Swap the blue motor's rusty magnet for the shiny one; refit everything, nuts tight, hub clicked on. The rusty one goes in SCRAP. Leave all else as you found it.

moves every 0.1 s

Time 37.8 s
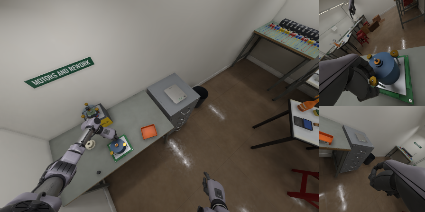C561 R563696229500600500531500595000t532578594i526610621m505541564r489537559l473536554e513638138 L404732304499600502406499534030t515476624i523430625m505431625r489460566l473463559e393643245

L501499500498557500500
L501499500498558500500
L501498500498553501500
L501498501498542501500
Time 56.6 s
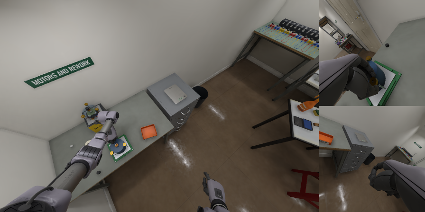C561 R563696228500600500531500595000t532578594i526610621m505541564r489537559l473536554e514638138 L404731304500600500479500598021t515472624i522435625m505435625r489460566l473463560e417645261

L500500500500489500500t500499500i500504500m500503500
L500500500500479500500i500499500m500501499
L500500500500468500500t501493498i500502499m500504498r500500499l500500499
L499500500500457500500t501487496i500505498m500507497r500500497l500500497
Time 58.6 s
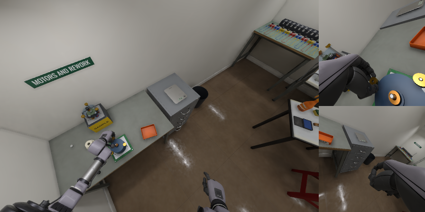C561 R562696228500600500531500595000t532578594i526610621m505541564r489537559l473536554e513638138 L405731304501600499515499401017t515469624i522437625m505438625r488457556l472460551e400649207

L501500501500446501500
L500500502500445501500
L500499502500445501500
L500499501500444501500
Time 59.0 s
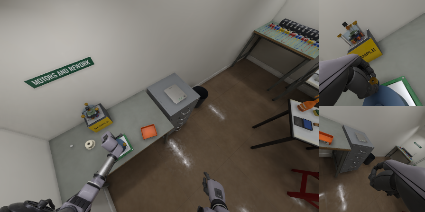C561 R563696228500600500531500595000t532578594i526610621m505541564r489537559l473536554e513638138 L405731305502600500579499439016t515469624i522437625m505438625r488457556l472460551e415655213

L500500501500444501500
L500500501499444501500
L500499501499444501500
L499499501499445501500
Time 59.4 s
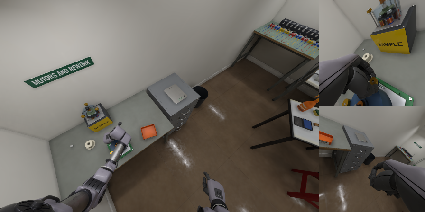C561 R563696228500600500531500595000t532578594i526610621m505541564r489537559l473536554e513638138 L405731305501600501599499513016t515469624i522437625m505438625r488457556l472460551e425657230

L499499501499450501500
L499499501498460500500
L500498500499472500500
L500497500499486500500
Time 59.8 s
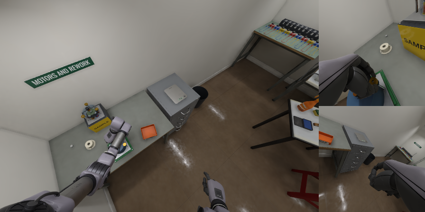C561 R563696229500600500531500595000t532578594i526610621m505541564r489537559l473536554e513638138 L405731305500600501576499565016t515469624i522437625m505438625r488457556l472460551e427654245

L500497500
L500497501
L500497500
hold
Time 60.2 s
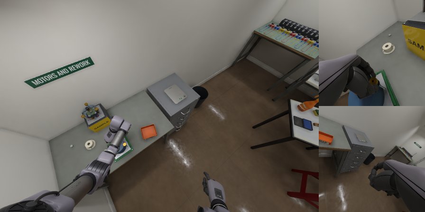C561 R563696228500600500531500595000t532578594i526610621m505541564r489537559l473536554e514638138 L405730305500600500573500568016t515469624i522437625m505438625r488457556l472460551e426654246

hold
hold
L499493500500504500500
L497487501500509500500
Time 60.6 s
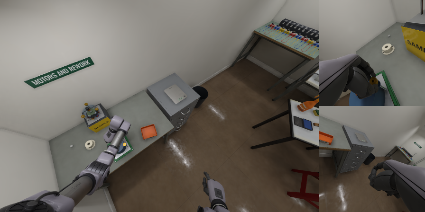C561 R563696229500600500531500595000t532578594i526610621m505541564r489537559l473536554e513638138 L405728305500600500576500565016t515469624i522437625m505438625r488457556l472460551e426654245

L487486503500522500500
L477488505500536500500
L466492506500546500500
L461497507500549500500
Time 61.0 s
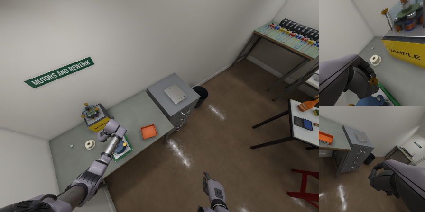C561 R563696228500600500531500595000t532578594i526610621m505541564r489537559l473536554e514638138 L394724307501600499598499519016t515469624i522437625m505438625r488457556l472460551e418655234

L462504508501551500500
L466511507501552500500
L474519504501551500500
L481525504501551500500
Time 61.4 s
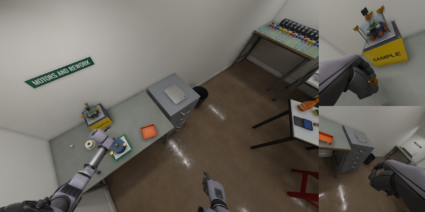C561 R562696228500600500531500595000t532578594i526610621m505541564r489537559l473536554e514638138 L383728309500600499590499457016t515469624i522437625m505438625r488457556l472460551e402651222

L488532502501552500500
L492536501501550499500
L496532500501540499500
L498525501501530499500
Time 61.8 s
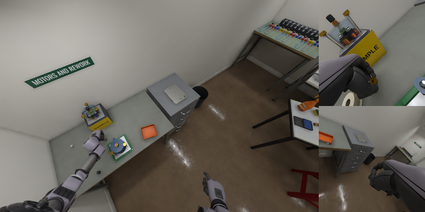C561 R562696228500600500531500595000t532578594i526610621m505541564r489537559l473536554e514638138 L379743310500600499539499408016t515469624i522437625m505438625r488457556l472460551e397649220

L500522501501525499500
L500521500500523500500
L499518500500521500500
L500515500500517500500
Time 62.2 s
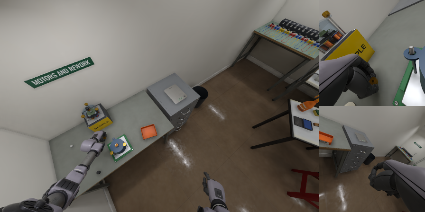C561 R563696229500600500531500595000t532578594i526610621m505541564r489537559l473536554e513638138 L379751310500600500508500400016t515469624i522437625m505438625r488457556l472460551e398649227

L500513500
L501510500500503500500
L501506500
hold
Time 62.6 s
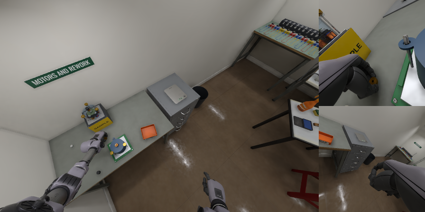C561 R563696228500600500531500595000t532578594i526610621m505541564r489537559l473536554e513638138 L379754310500600500503500400016t515469624i522437625m505438625r488457556l472460551e399649232

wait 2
Lt501490497i500505498m500504498
Lt500498500i500501500m500501500
Lt500501500i500499500m500499500
hold
Lt500501500i500499500m500499500
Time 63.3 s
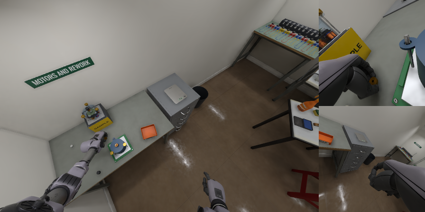C561 R563696229500600500531500595000t532578594i526610621m505541564r489537559l473536554e514638138 L379754310500600500503500400019t516471624i522436625m505437625r488457556l472460551e399649232

Lt500501500i500499500m500499500
Lt500504500i500496500m500496500
Lt500508500i501493500m500491500r500501504l500501503
Lt499509500i501492500m500491500r500502506l501502505
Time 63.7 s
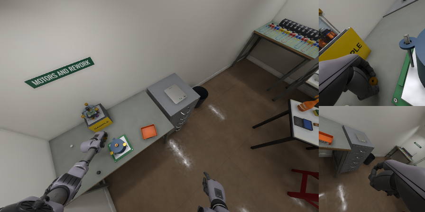C561 R563696229500600500531500595000t532578594i526610621m505541564r489537559l473536554e514638138 L379754310500600500503500400026t516474624i522432625m505433625r488458557l472460552e399649232

Lt499507500i501493500m500492500r500503507l501502506
Lt499505500r500501505l500501505
Li500496500m500496500r500500505l500500504
Lt500499500i500499500m500499500l500500502
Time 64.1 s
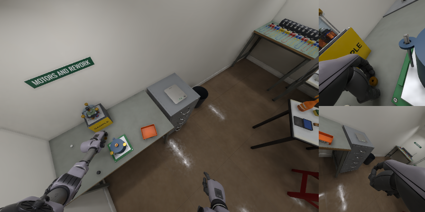C561 R563696229500600500531500595000t532578594i526610621m505541564r489537559l473536554e514638138 L379754310500600500503500400040t515481624i523425625m505425625r489460565l473462559e399649232

L500500500t501491499i500503500m500504499r500500501l500500499
L500498500t501484497i499507499m500508498r500500497l500500497
L500491500t501482496i499509499m500508498
L499483500500503500500m500506499r500500497l500500498
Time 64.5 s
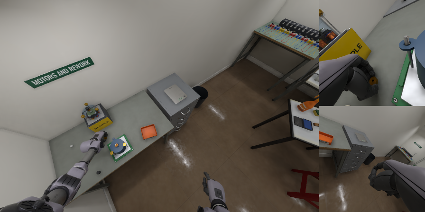C561 R563696229500600500531500595000t532578594i526610621m505541564r489537559l473536554e513638138 L379753310500600500503500400020t516467622i522432624m505432623r489460564l473462557e398649230

L498476500500514501500t499511503i500498501m500497502r500500503l500500503
L499469500500526500500r500500503l500500503
L501461500500537500500
L505456499500545499500
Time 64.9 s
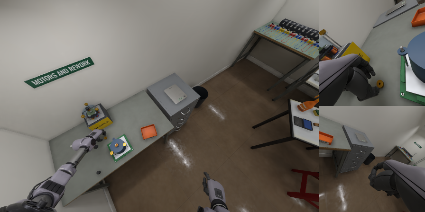C561 R563696228500600500531500595000t532578594i526610621m505541564r489537559l473536554e514638138 L378741310499600500472499404031t515476624i523430625m505430625r489460566l473462559e384641226

L511456498500550499500i500499500
L519461496499552499500
L527470492499552499500
L535478489499553498500
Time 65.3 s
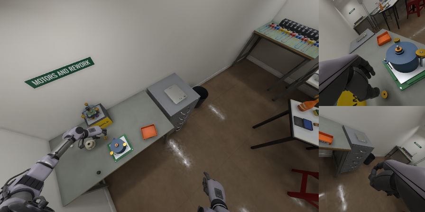C561 R562696229500600500531500595000t532578594i526610621m505541564r489537559l473536554e514638138 L385725308498600500416499446033t515477624i523429625m505429625r489460566l473462559e373630232

L542488487499553498500
L548495485499552499500
L552499483499552499500
L552500482499552499500
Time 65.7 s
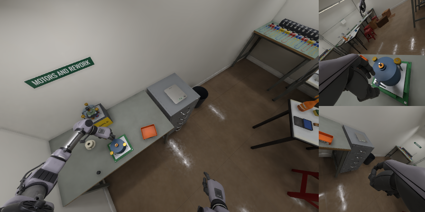C561 R562696228500600500531500595000t532578594i526610621m505541564r489537559l473536554e513638138 L403722301499600501402499518033t515478624i523429625m505429625r489460566l473462559e383638237

L552500484499552500500
L551501485499552500500
L544504487499546500500
L535506489499540500500
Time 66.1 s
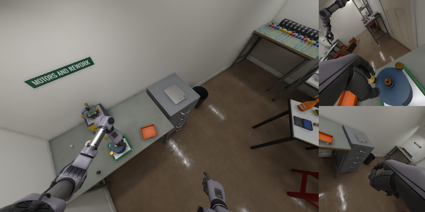C561 R563696229500600500531500595000t532578594i526610621m505541564r489537559l473536554e513638138 L421723296500600501431499572033t515478624i523429625m505429625r489460566l473462559e406650240

L523508493499530500500
L513508496499520500500
L506505498500510500500
hold
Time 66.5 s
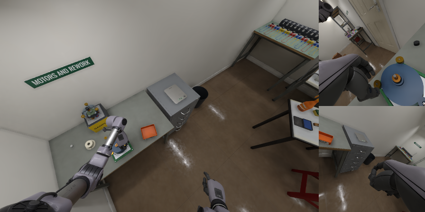C561 R563696229500600500531500595000t532578594i526610621m505541564r489537559l473536554e513638138 L429726293500600500463500593033t515478624i523429625m505429625r489460566l473462559e419654242

hold
hold
hold
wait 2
L500507501t500498500i500502500m500501500
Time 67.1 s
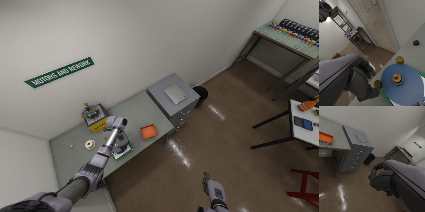C561 R563696228500600500531500595000t532578594i526610621m505541564r489537559l473536554e514638138 L429726293500600500463500593033t515478624i523429625m505429625r489460566l473462559e419654242

L500513501t501495499m500502500
L500515500t500499500i500501500m500501500
L500512499
hold
